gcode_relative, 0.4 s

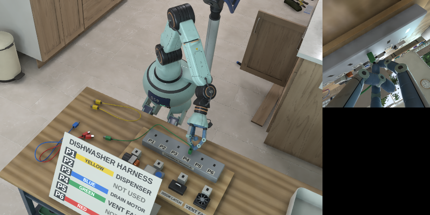R 440 354 100, 77 16 -62, 49 49 73, 13, tips 0 28 102, 11 8 146, 1 -2 139. Base. Camera 1393 563 1333, -64 -25 -72, -45 89 9

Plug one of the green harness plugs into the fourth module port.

G91 G1 X0.0 Y0.0 Z0.0 A0.0 B0.0 C0.0 S27.9
M100 (thumb) 0.0 -0.1 -0.9
M100 (middle) -15.2 9.7 5.9
